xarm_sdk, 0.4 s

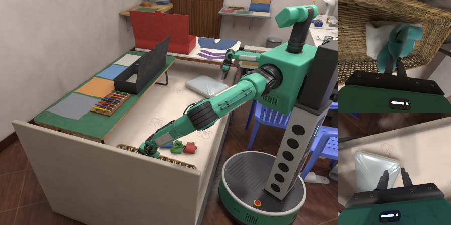R 664 -306 232, 13 7 -99, -45 89 0, 36. L 420 716 132, 41 2 -91, 84 36 39, 11. Base. Camera -406 1269 1150, 61 -55 -57, -67 -75 0
right.set_servo_cartesian([663.9, -305.6, 231.6, 179.9, 8.1, -153.2])
right.set_gripper_position(276)
left.set_servo_cartesian([420.1, 716.3, 131.9, 156.6, 7.4, 110.0])
left.set_gripper_position(84)
base.move(0.0, 0.0, 0.0)

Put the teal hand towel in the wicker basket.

right.set_servo_cartesian([664.0, -305.5, 231.6, 179.8, 8.2, -153.2])
left.set_servo_cartesian([388.6, 703.9, 92.3, 158.3, 6.3, 109.8])
left.set_gripper_position(63)
